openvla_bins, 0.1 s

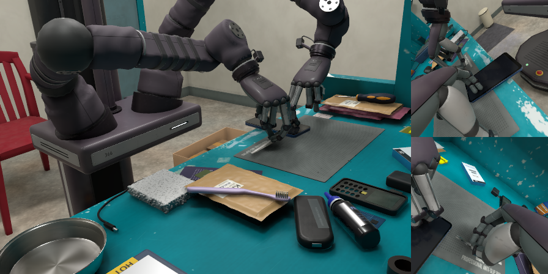R 160 -5 930, 12 92 38, 70 20 -68, 0, tips 15 37 138, 23 46 139, 7 48 140, -9 36 58, -23 36 52. L 269 -63 1053, 12 91 41, 72 -36 60, 87, tips 15 9 140, 24 -92 140, 6 -93 140, -9 -32 70, -22 -31 62. Camera 1136, -7 -93 -37

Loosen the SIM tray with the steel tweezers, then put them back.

128 128 129 130 129 128 0 128 128 128 128 128 128 128 128 128 128 128 128 128 128 128 128 128 128 128 128 128 194 128 128 128 128 128 128 128 128 128 128 128 128 128 128 128
